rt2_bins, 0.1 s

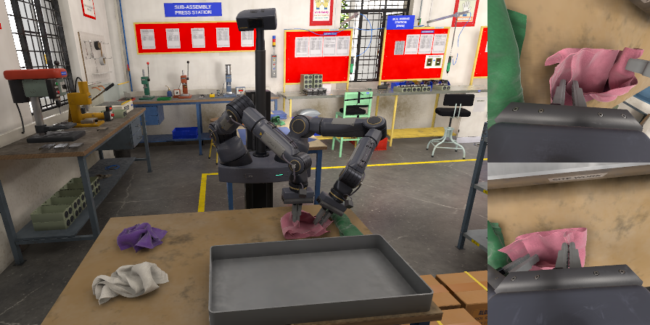R 530 59 78, -1 -3 -100, 1 -100 3, 2. L 481 164 24, 1 -53 -85, 0 -85 53, 12. Base. Camera 1583 -213 665, -95 7 -32, 8 100 -3

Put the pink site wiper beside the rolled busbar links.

0 127 129 126 129 128 128 255 125 129 127 126 125 129 227 128 128 128
